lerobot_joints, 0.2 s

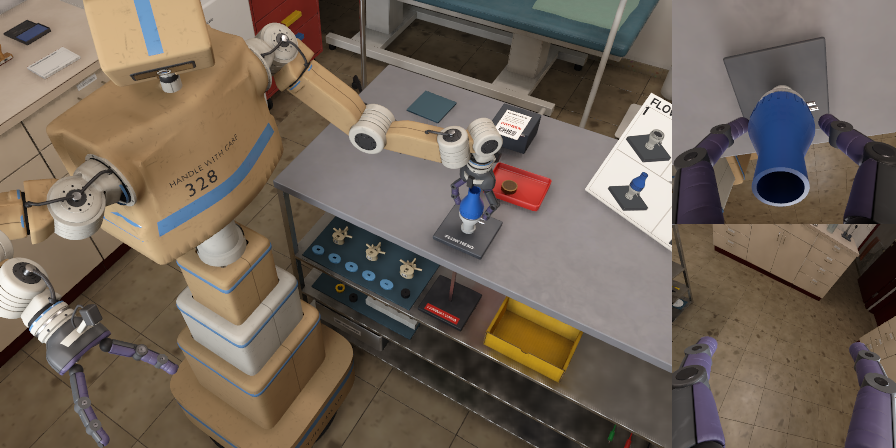R joints 58 126 -39 144 -38 -7 -163, 356 -463 1251, 87 -2 -50, 17 -92 34, 126, tips 0 -74 146, 0 74 147. L joints 46 12 2 53 36 -102 127, 494 422 904, 0 -1 -100, 99 -13 0, 67, tips 0 42 146, 0 -41 146. Torso joints 585. Base. Camera 837 -569 2042, -41 51 -76, 82 57 -6
{"right_j1.pos": 57.5, "right_j2.pos": 126.1, "right_j3.pos": -38.9, "right_j4.pos": 144.1, "right_j5.pos": -37.6, "right_j6.pos": -6.8, "right_j7.pos": -163.5, "right_grip.pos": 100, "right_thumb_x.pos": 0.0, "right_thumb_y.pos": -74.4, "right_thumb_z.pos": 146.1, "right_index_x.pos": 0.0, "right_index_y.pos": 73.6, "right_index_z.pos": 146.7, "left_j1.pos": 46.2, "left_j2.pos": 11.8, "left_j3.pos": 2.3, "left_j4.pos": 53.3, "left_j5.pos": 36.3, "left_j6.pos": -101.9, "left_j7.pos": 127.0, "left_grip.pos": 53, "left_thumb_x.pos": 0.0, "left_thumb_y.pos": 42.2, "left_thumb_z.pos": 145.6, "left_index_x.pos": 0.0, "left_index_y.pos": -41.3, "left_index_z.pos": 146.4, "t1.pos": 584.7, "forward.pos": 0.0, "left.pos": 0.0, "turn_left.pos": 0.0}

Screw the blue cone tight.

{"right_j1.pos": 57.5, "right_j2.pos": 126.1, "right_j3.pos": -38.6, "right_j4.pos": 144.0, "right_j5.pos": -37.6, "right_j6.pos": -6.6, "right_j7.pos": -163.3, "right_grip.pos": 100, "right_thumb_x.pos": 0.0, "right_thumb_y.pos": -74.4, "right_thumb_z.pos": 146.1, "right_index_x.pos": 0.0, "right_index_y.pos": 73.6, "right_index_z.pos": 146.8, "left_j1.pos": 47.1, "left_j2.pos": 11.7, "left_j3.pos": 0.4, "left_j4.pos": 51.8, "left_j5.pos": 42.5, "left_j6.pos": -101.9, "left_j7.pos": 142.7, "left_grip.pos": 53, "left_thumb_x.pos": 0.0, "left_thumb_y.pos": 42.3, "left_thumb_z.pos": 145.6, "left_index_x.pos": 0.0, "left_index_y.pos": -42.1, "left_index_z.pos": 146.8, "t1.pos": 583.8, "forward.pos": 0.0, "left.pos": 0.0, "turn_left.pos": 0.0}
